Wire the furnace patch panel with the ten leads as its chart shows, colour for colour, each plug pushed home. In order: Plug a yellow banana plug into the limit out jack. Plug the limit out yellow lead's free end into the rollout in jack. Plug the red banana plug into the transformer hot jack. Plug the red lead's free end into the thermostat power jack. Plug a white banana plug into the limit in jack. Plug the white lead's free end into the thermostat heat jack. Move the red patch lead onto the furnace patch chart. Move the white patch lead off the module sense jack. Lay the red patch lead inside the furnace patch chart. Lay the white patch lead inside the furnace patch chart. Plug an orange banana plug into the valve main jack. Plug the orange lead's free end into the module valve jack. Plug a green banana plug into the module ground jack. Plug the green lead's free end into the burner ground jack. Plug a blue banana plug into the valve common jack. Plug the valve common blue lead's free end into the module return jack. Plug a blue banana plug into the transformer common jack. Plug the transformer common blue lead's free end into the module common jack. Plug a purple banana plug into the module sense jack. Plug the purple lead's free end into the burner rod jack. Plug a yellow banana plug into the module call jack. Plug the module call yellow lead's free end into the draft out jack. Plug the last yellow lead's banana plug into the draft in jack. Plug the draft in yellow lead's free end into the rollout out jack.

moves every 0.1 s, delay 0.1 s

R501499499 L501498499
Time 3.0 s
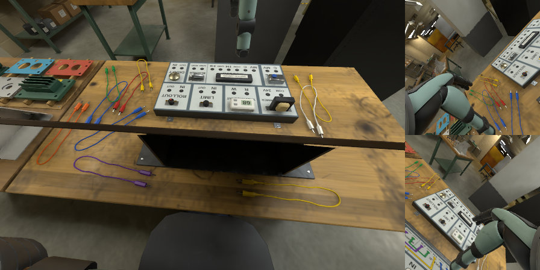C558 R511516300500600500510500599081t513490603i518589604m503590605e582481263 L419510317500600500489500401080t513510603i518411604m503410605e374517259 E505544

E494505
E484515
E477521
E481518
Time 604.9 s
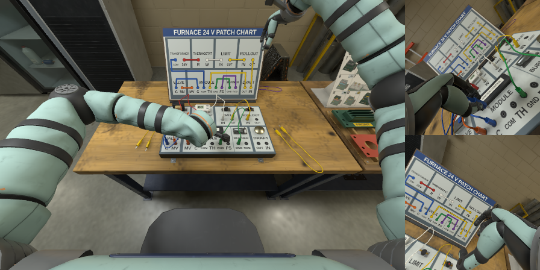C554 R554547384482598503517500599036t513506594i513573595m506536562e595537300 L501605332501599514498514401004t513471604i520455605m505453605e427552311 E500549

R508487520499496487500 L497521495
R506490514500497490500 L499515497
R503493507501498494500 L499508499
R502497502501500497500 L500503499
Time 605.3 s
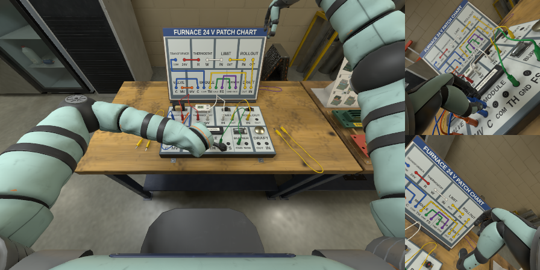C554 R559543392498600500510500600036t513506594i513573595m506536562e582529305 L500613331500599513498513401004t513471604i520455605m505453605e427558310 E500549

hold
hold
hold
L499498499
hold
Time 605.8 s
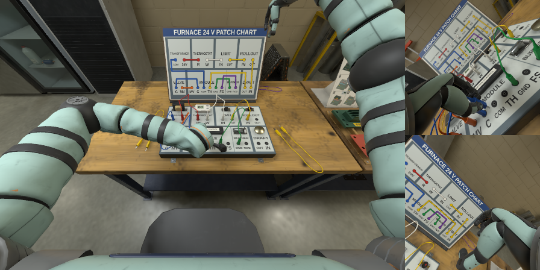C554 R559542393500600501510500599036t513506594i513573595m506536562e580529305 L500614331500599513498513401004t513471604i520455605m505453605e426559310 E500549

R498498498
R498498497
R499499497
hold
hold
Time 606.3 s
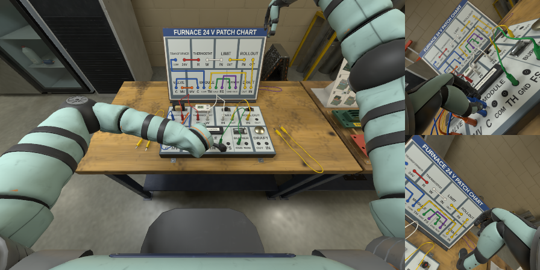C554 R559543393500600501510499599036t513506594i513573595m506536562e580529305 L500614331500599513498513401004t513471604i520455605m505453605e426559310 E500549

hold
L509502500503499505500i499506498m499510495
L518505501504498510500
L512507502503499507500
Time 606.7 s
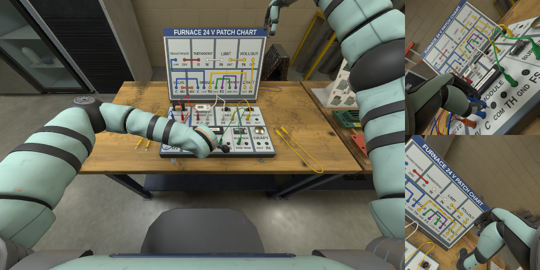C554 R559543393500600501510499599036t513506594i513573595m506536562e581529305 L503615331495599516498516401004t513471604i520455605m505453605e430559311 E500549

L501507504
L495506504
L494505503500500500500
L496504502
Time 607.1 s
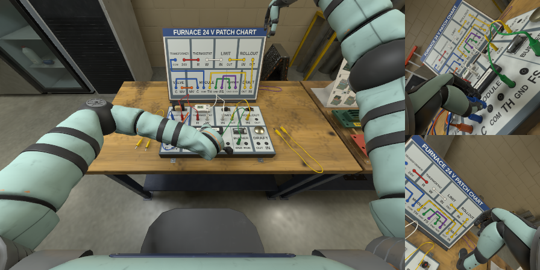C554 R559543393500600501510499599036t513506594i513573595m506536562e580529305 L503618333491598518498517402004t513471604i521455605m505453605e435561311 E500549

L498503502
L499504500
L500505498
hold
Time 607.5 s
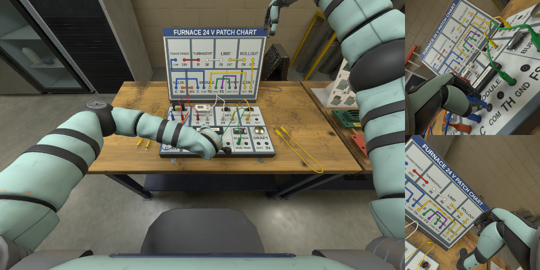C554 R559543393500600501510499599036t513506594i513573595m506536562e580529306 L503621334491598518498517402003t512470604i521455605m505453605e434562311 E500549

hold
hold
L499503499e502499500
L499506499
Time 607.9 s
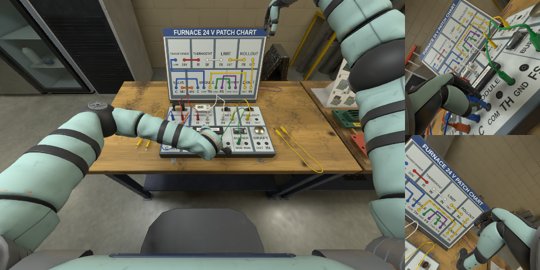C554 R559543393500600501510499599036t513506594i513573595m506536562e580529306 L503621334491598518498518402003t512470604i521455605m505453605e434563310 E500549

L499507499
L499508498
L499510499t503486495i497507497
L499512500
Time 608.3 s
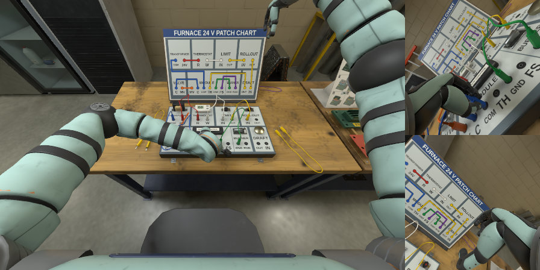C553 R559543393500600501510499599036t513506594i513573595m506536562e580529306 L503624335491598518498518402002t511469603i521455605m505453605e435564311 E500549

L499509500
Lt503485495i498508497m500507497
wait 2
L499504500
L499503500t502489497i498506498m500506498
L499503500t501496499i499502499m500502499
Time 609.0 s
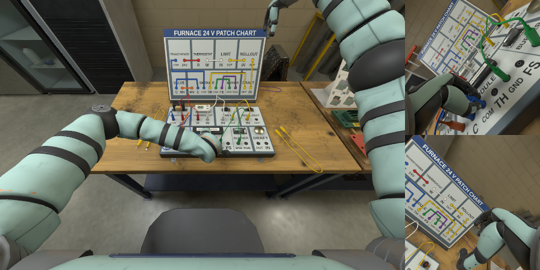C553 R559543393500600501510499599036t513506594i513573595m506536562e580529307 L503625335491598518498518402002t512468604i520454605m504453605e435565311 E500549

Lt500501500i500499500m500499500
Lt500501500i500499500
Lt500501500i500498500m500498500
L499499499t500502500i500498500m500498500
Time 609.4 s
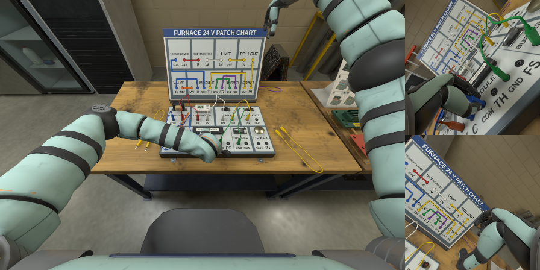C554 R559543393500600501510499599036t513506594i513573595m506536562e580529306 L503626334491598518498517402006t511471604i520453606m504452605e435565310 E500549

Lt501505500i500493500m500493500
Lt501513500i501485499m501486500
Lt501514500i500484499m501486500
Lt501509500i500490500m501491500
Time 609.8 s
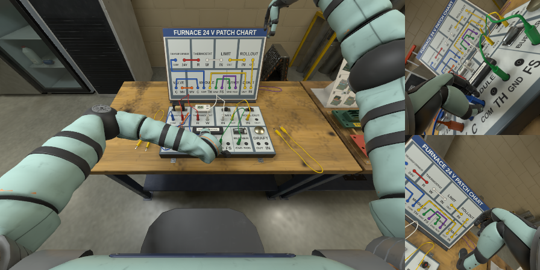C554 R559543393500600501510499599036t513506594i513573595m506536562e580529305 L503626334491598518498517402018t512476604i520446605m504445605e435565310 E500549

Li499496500
hold
hold
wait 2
L500495498
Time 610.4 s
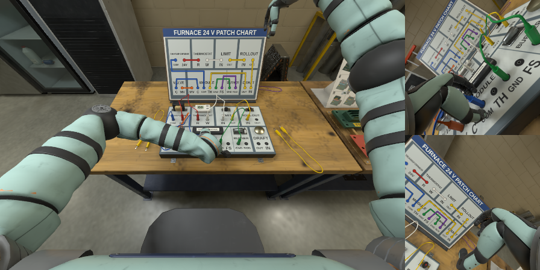C554 R559543393500600501510499599036t513506594i513573595m506536562e580529305 L503626334491598518498517402036t513485604i520436605m505436605e435565310 E500549

L500489498
L500479498
L500470497
L498462497e496476505
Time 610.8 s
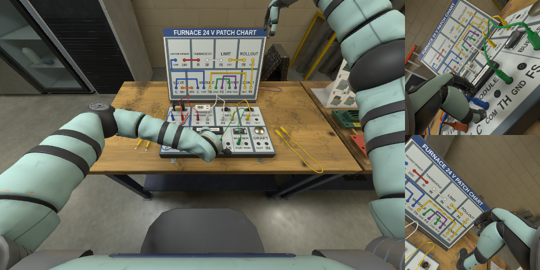C554 R559543393500600501510499599036t513506594i513573595m506536562e580529305 L503621334491598518498518402036t513485604i520436605m505436605e435563310 E500549

L495457498500500499500e492471504
L489455499500500497500
R499498498 L482454501500500495500
L476455502500500494500
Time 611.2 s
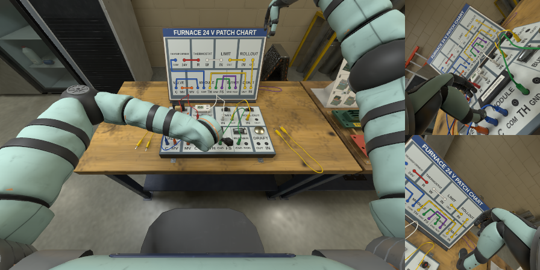C554 R559543393500600501510499599036t513506594i513573595m506536562e580529305 L501603333493598518498518402036t513485604i520436605m505436605e430551312 E500549

L471455503500499492500
R499498498 L468455504500500492500
L467456505500500492500
L467456504499500491500
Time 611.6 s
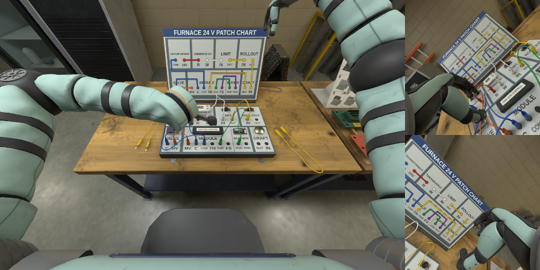C554 R559543393500600501510499599036t513506594i513573595m506536562e581529305 L489583335505598518500518402036t513485604i520436605m505436605e412540307 E500549

L467456504500500491500
L468456505500500492500
R500498498499500500500 L468457504500500492500
L468457504500500491500
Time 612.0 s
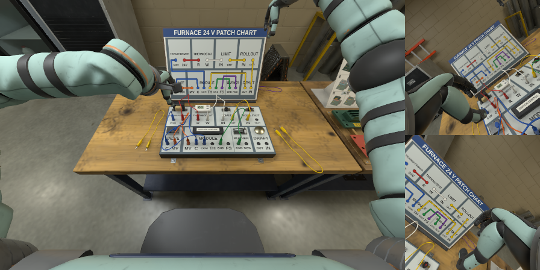C554 R559543393500600501510499599036t513506594i513573595m506536562e581529306 L475564338518597517502517401036t513485604i520436605m505436605e394532296 E500549

L468457504500500491500
L471461504500500492500
L476467503500500494500
L484476502500500496500
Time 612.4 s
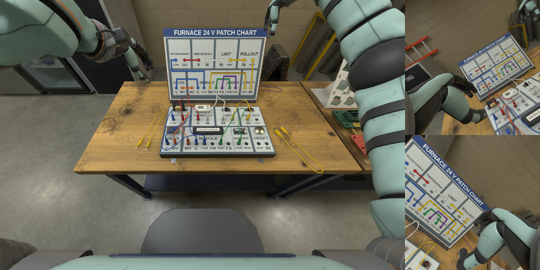C554 R559542393500600500510500599036t513506594i513573595m506536562e580528306 L462546341531594517504516401036t513485604i520436605m505436605e382527282 E500549

L491485501500500497500
L496493500
hold
hold
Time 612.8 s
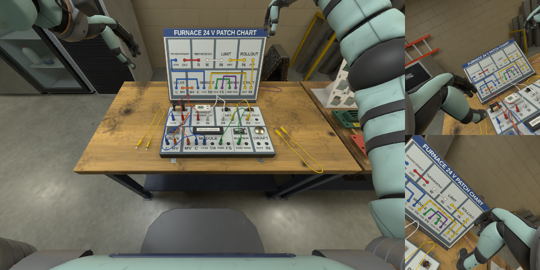C554 R559543393500600500510500599036t513506594i513573595m506536562e580528306 L457539342536592517505516401036t513485604i520436605m505436605e379526278 E500549

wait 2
R502498498
L502499499
hold
R501499498
